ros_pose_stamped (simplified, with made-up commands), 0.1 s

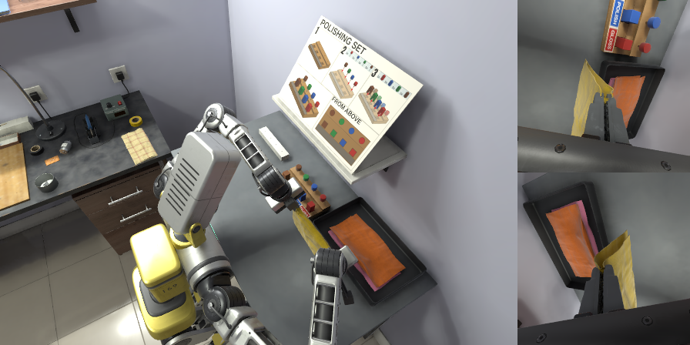R 387 -288 988, 44 12 -89, -90 1 -44, 2. L 387 -51 988, 44 -5 -90, 90 -1 44, 2. Base. Camera 11 -500 1881, 30 55 -78, 88 -48 -1
right_pose: {position: {x: 0.3871, y: -0.2881, z: 0.9880}, orientation: {x: -0.692, y: 0.683, z: -0.120, w: 0.202}}
right_gripper: {position: 0.0024}
left_pose: {position: {x: 0.3870, y: -0.0512, z: 0.9881}, orientation: {x: 0.698, y: 0.680, z: 0.142, w: 0.176}}
left_gripper: {position: 0.0024}
base: {forward: 0.0000, left: 0.0000, turn_left: 0.000}

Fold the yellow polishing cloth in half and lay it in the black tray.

right_pose: {position: {x: 0.4175, y: -0.3246, z: 0.9895}, orientation: {x: -0.688, y: 0.669, z: -0.154, w: 0.234}}
right_gripper: {position: 0.0031}
left_pose: {position: {x: 0.4163, y: -0.0872, z: 0.9894}, orientation: {x: 0.686, y: 0.672, z: 0.181, w: 0.212}}
left_gripper: {position: 0.0031}
